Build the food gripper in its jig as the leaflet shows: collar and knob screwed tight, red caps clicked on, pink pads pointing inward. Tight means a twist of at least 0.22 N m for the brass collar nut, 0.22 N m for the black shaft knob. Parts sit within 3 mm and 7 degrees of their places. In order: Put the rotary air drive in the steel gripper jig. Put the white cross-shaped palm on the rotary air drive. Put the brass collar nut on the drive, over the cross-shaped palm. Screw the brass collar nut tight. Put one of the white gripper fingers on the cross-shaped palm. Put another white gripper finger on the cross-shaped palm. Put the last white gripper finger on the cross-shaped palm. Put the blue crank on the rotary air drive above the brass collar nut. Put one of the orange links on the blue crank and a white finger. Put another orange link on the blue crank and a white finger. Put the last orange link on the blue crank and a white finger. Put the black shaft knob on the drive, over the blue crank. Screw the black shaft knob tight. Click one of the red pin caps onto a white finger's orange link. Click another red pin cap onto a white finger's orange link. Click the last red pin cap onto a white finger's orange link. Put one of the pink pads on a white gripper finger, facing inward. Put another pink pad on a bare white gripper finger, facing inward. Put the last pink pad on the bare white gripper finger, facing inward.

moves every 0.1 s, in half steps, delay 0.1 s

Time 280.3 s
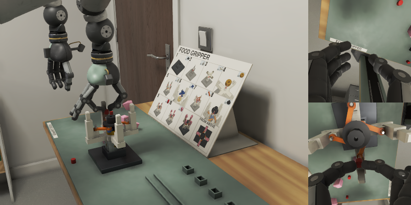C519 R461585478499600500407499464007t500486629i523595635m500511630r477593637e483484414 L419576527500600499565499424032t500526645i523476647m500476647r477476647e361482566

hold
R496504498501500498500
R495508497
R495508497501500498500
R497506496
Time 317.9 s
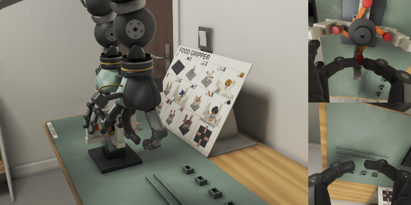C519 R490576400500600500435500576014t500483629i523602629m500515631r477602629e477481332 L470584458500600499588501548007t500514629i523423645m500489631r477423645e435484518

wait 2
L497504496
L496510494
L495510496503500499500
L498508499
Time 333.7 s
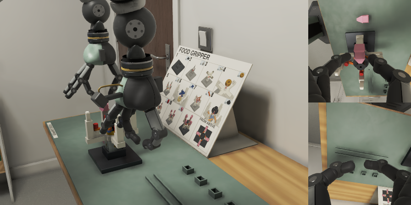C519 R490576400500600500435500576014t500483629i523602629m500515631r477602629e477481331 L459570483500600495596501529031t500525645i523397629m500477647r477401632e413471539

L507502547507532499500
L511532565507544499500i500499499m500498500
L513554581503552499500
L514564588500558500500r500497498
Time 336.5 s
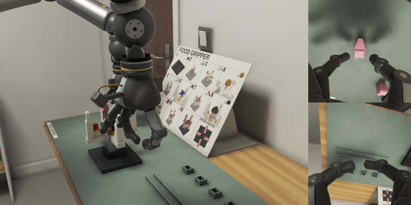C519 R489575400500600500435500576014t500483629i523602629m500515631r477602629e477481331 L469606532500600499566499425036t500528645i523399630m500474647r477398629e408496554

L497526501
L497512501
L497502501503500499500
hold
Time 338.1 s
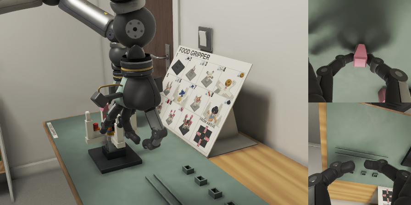C519 R490576400500600500435500576014t500483629i523602629m500515631r477602629e477481331 L469611533500600500566500425016t500519644i523404635m500485646r477403634e409499554

Li500505504r500507505
Li500506504r500507504
Li500503502r500507504
L496490498i500501501r500507504
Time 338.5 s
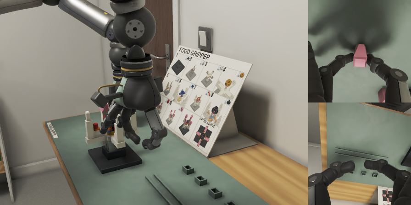C519 R490576400500600500435500576014t500483629i523602629m500515631r477602629e477481331 L469611533500600500566500425016t500519644i523412641m500484646r477412640e409499554

L496472498498500499500r500507504
L494450489498502499500r500507504
L490432464498506499500
L484424440500508500500
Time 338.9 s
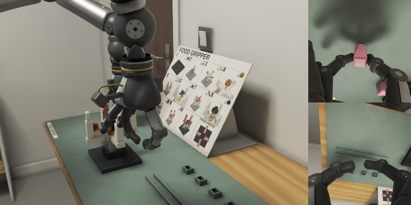C519 R490576400500600500435500576014t500483629i523602629m500515631r477602629e477481331 L468604531500600499566499424016t500519644i523412640m500484646r477419644e407496555

L482420425500508500500e503450484
L480418420500510500500
L478420421499510502500
L479420422499510502500
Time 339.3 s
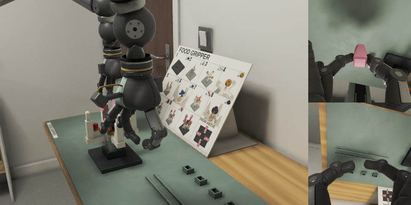C519 R490576400500600500435500576014t500483629i523602629m500515631r477602629e477481331 L464586514501600499560499420016t500519644i523411640m500484646r477421645e406486553

L479420422500510500500
L479420417500510500500
L478430415499510502500e511436457
L475446407497510501500e518438447
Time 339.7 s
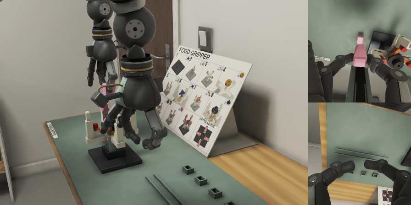C519 R490576400500600500435500576014t500483629i523602629m500515631r477602629e477481331 L459569497501600500554499416016t500519644i523411640m500484646r477421645e408476547

L474472400500512500500e531466448
L472494394500514500500e545488446
L472510396497514501500e549498443
L476518409497510501500
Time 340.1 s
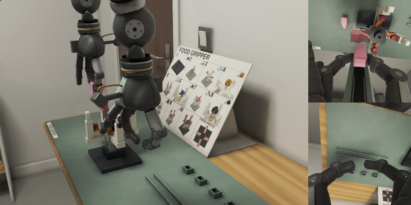C519 R490576400500600500435500576014t500483629i523602629m500515631r477602629e477481331 L454564474501600500545500411016t500519644i523411640m500484646r477421645e414466535

L481522436498508499500
L487518461
L492510485
L496504500
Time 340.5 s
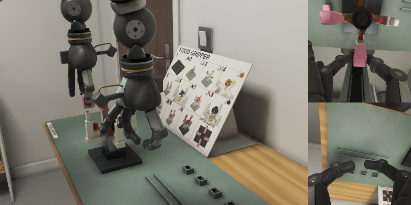C519 R490576400500600500435500576014t500483629i523602629m500515631r477602629e477481332 L450569461500600499541499409016t500519644i523411640m500484646r477421645e422468526

hold
hold
hold
hold
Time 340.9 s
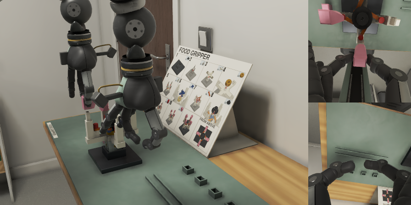C519 R490576400500600500435500576014t500483629i523602629m500515631r477602629e477481332 L450569462500600499541499409016t500519644i523411640m500484646r477421645e423468526

hold
hold
L496498503
hold
hold
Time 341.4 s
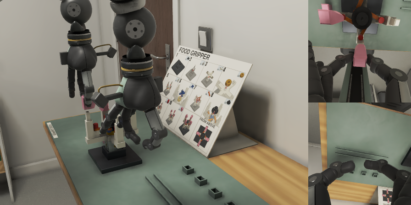C519 R490576400500600500435500576014t500483629i523602629m500515631r477602629e477481331 L450569462500600499541499409016t500519644i523411640m500484646r477421645e423468526

L496504498504500500500
L495508496507500499500
L495506496505500498500
L496506498
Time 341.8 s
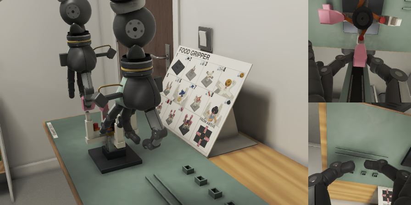C519 R490576400500600500435500576014t500483629i523602629m500515631r477602629e477481331 L450570461501600501541501409016t500519644i523411640m500484646r477421645e424468523

L496512503
L496520503
L497524501
L496522500
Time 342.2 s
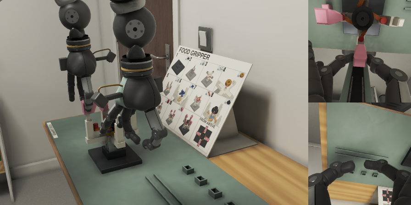C519 R490576400500600500435500576014t500483629i523602629m500515631r477602629e477481332 L450573461501600502541502409016t500519644i523411640m500484646r477421645e426470522

L496520500
L497516501
L497508501
hold
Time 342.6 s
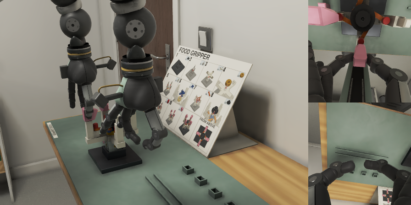C519 R490576400500600500435500576014t500483629i523602629m500515631r477602629e477481331 L450578461501600502541502409016t500519644i523411640m500484646r477421645e428473522

hold
Lt500490496m500515494
Lt500499500m500501500
Lt500501500m500499500
hold
Lt500501500
Lt500501500m500500499
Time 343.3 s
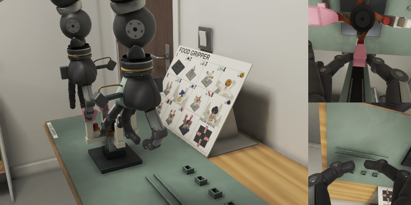C519 R490576400500600500435500576014t500483629i523602629m500515631r477602629e477481331 L450578461501600502541502409021t500521644i523411640m500482646r477421645e428473522

Lt500504500m500497500
Lt500505500m500496500
hold
Lt500502500i500494496m500497500r500489494
Li500493495r500483490
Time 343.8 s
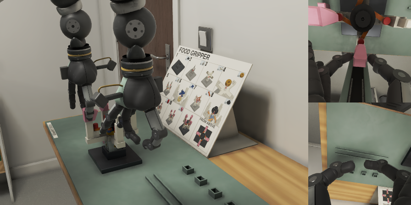C519 R490576400500600500435500576014t500483629i523602629m500515631r477602629e477481332 L450578461501600502541502409028t500525645i523411640m500479646r477421645e428473522

Lr500483489
Li500494495r500486490
Li500495496m500499500r500491493
Lr500494495
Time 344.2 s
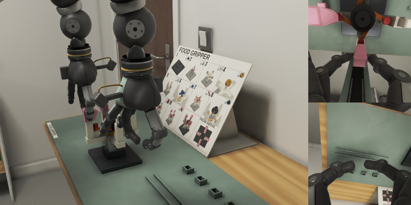C519 R490576400500600500435500576014t500483629i523602629m500515631r477602629e477481331 L450578461501600502541502409030t500525645i523404635m500477646r477402633e428473522

L497486501i500496497r500497497
L497464501497500501500i500496496
L497452505496498503500i500496496r500497497
L499450513497492501500
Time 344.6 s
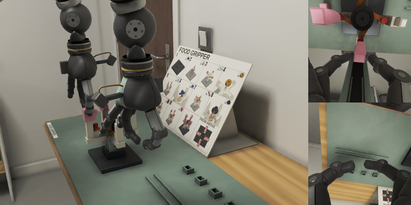C519 R490576400500600500435500576014t500483629i523602629m500515631r477602629e477481331 L450573461500600501541501409030t500525645i523401633m500477646r477401632e426471523

L501464527497482501500t500503500i500498498m500497500
L505482542497470501500
L511496567500454500500e471504544
L515502591500436500500i500495495e460510556
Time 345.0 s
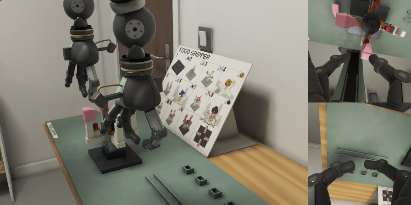C519 R490576400500600500435500576014t500483629i523602629m500515631r477602629e477481331 L451567468500600500557500418035t500527645i523403634m500474646r477400631e420468529

L514506606500426500500
L514512615500418500500
L517520619502416501500
L519532615502418501500
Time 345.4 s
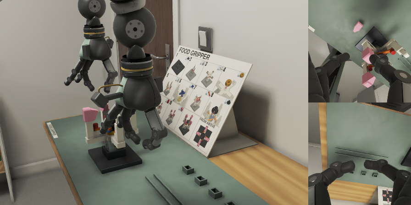C519 R490576400500600500435500576014t500483629i523602629m500515631r477602629e477481331 L456569492500600499593500463036t500528645i523402633m500474646r477399631e410472543

L517542614503418499500e469538543
L517544614503416499500e471538537
L517544614503418499500e477540531
L517546614503418499500e481542526
